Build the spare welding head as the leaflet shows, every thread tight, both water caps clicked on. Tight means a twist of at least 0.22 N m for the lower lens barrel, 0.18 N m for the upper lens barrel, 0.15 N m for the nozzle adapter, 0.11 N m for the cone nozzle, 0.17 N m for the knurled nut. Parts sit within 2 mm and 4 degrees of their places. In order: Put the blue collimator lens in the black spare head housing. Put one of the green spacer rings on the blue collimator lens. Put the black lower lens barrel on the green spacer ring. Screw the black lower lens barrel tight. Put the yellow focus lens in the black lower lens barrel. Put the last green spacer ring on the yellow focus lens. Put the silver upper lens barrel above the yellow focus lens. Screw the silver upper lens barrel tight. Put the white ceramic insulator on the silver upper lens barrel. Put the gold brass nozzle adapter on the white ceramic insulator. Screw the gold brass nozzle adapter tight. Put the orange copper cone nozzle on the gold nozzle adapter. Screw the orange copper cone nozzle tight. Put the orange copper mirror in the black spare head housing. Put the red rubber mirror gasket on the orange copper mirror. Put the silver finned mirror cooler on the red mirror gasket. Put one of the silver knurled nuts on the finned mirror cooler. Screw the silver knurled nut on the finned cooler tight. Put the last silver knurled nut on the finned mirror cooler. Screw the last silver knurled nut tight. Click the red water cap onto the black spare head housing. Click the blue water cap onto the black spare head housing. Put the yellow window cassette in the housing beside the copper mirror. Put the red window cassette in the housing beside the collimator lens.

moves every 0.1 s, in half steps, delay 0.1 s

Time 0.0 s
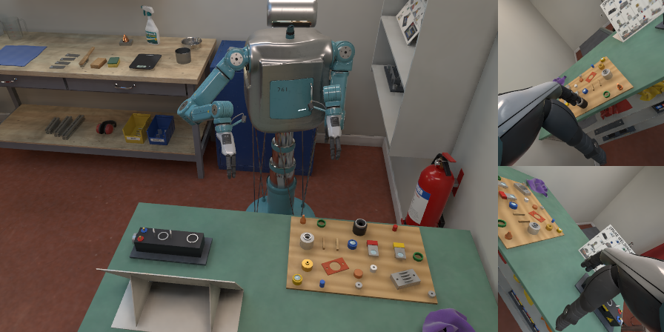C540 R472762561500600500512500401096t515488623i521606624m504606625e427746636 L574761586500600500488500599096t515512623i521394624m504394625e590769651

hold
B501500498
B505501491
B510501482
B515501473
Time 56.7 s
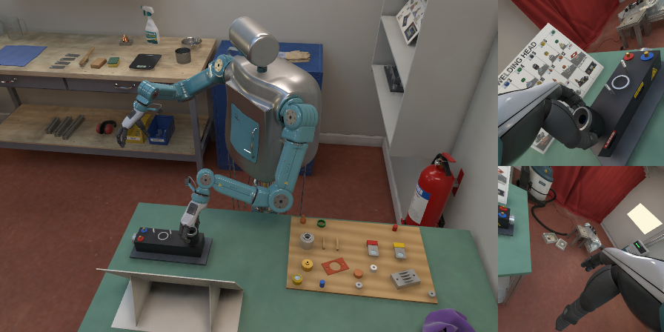C540 R368762608500600500417500444096t515488623i521606624m504606625e414746682 L435797506499600501537500593053t515488624i524420625m507420625e516769524

L498500503500398497500
L498500503500408497500e411474575
L501500506501446496500
L502502507501482496500
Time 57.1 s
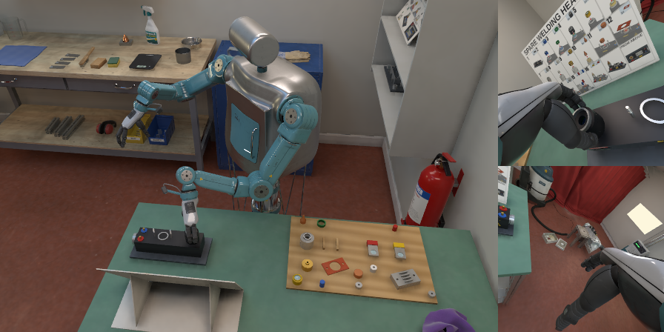C540 R368762608500600500417500444096t515488623i521606624m504606625e414746682 L435797505498600500466500594054t515488624i524420625m507420625e498766539

hold
hold
L499500502500504500500t500496500i500503500m500503500
L499500502500512500500t500495500i500505500m500505500
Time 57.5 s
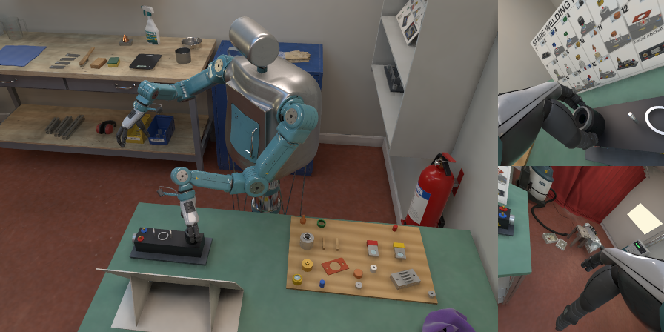C540 R368762608500600500417500444096t515488623i521606624m504606625e414746682 L435797506500600500459500591053t515488624i524420625m507420625e495765541

L500500500500538500500t500495500e535512461
L500502500500566500500t501500500i499500500m499500500e561518438
L503502500501588498500t501491499i499503500m500504499
L502502501501600498500t501482497i499507499m500508498
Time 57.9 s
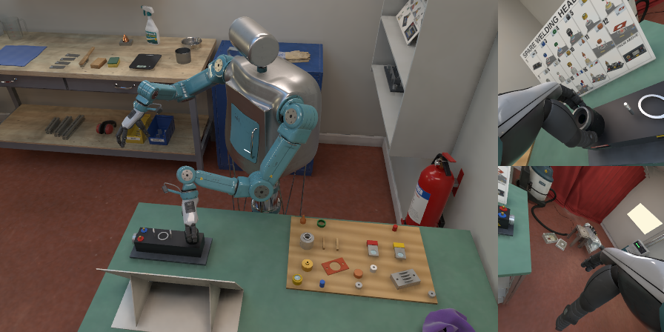C540 R368762608500600500417500444096t515488623i521606624m504606625e414746682 L435797506500600499484501599048t515486624i524423625m507422625e502768534

L502500501502606501500t500475495i499512498m500511497
L500500500502606501500
L500500500502606501500t500476495i499513498m500512497
L500500500500606500500
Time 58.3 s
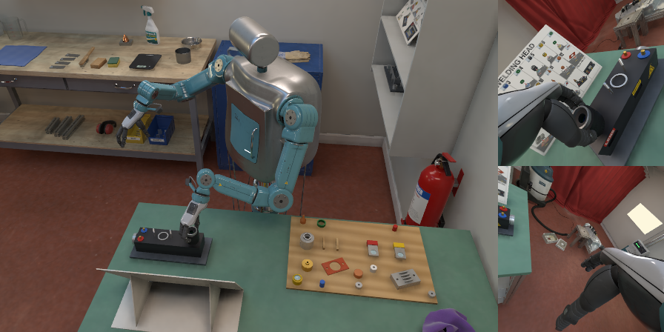C540 R368762608500600500417500444096t515488623i521606624m504606625e414746682 L435797506500600500556500583045t515483624i524423625m506423625e520769522

L500500500500606500500
L500500500503604500500
L500500500503604500500
L500500500503606500500
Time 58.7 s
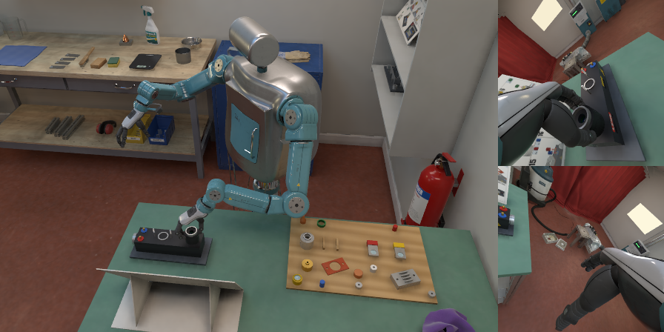C540 R368762608500600500417500444096t515488623i521606624m504606625e414746682 L435797506501600499598499520045t514483624i524423625m507423625e530761506

L500500500503606500500
L498500499502604501500
L498500499502604501500e429474493
L498500499502604501500
